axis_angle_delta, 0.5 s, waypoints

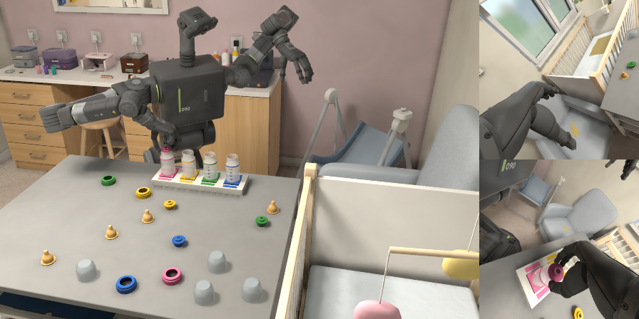R 312 -197 137, 0 0 -100, 12 99 0, 37, tips 15 20 125, 24 72 125, 7 71 125, -10 40 63, -22 40 57. L 400 288 347, 17 4 -98, -96 -20 -17, 96, tips 15 12 123, 21 -106 124, 4 -106 125, -13 -107 122, -28 -104 102. Base. Camera 1711 -570 848, -79 38 -47, 44 90 -2

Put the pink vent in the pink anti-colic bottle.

right position: 0.0 0.0 0.0; gripper: 3.5; thumb: 0.0 0.1 0.0; index: 0.0 -0.1 0.0; middle: 0.0 -0.1 -0.1; ring: 0.0 0.0 0.1; little: 0.0 0.0 0.0
left position: 0.0 0.0 0.0; rotation: -0.63 0.77 0.02 0.1
base: 0.0 0.0 0.0
